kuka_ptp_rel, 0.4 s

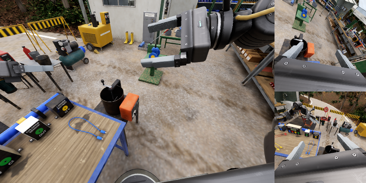R joints 102 45 -39 143 -63 1 -62, 394 -77 545, 41 87 -28, 87 -29 39, 110. L joints 56 67 -17 115 -64 17 -68, 535 314 415, 54 -75 -38, -66 -65 37, 110. Torso joints 742. Base. Head -7 45. Camera 135 -10 640, 70 -9 -71, -13 -99 0

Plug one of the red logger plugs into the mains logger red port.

R: PTP_REL {A1 -0.70, A2 -0.30, A3 -0.33, A4 -0.82, A5 -0.01, A6 -0.27, A7 -1.16}
L: PTP_REL {A1 0.30, A2 -0.50, A3 -0.60, A4 -1.08, A5 -0.30, A6 -0.05, A7 -0.85}
SET_base({forward 7.6, left 0.0, turn_left 1.09})
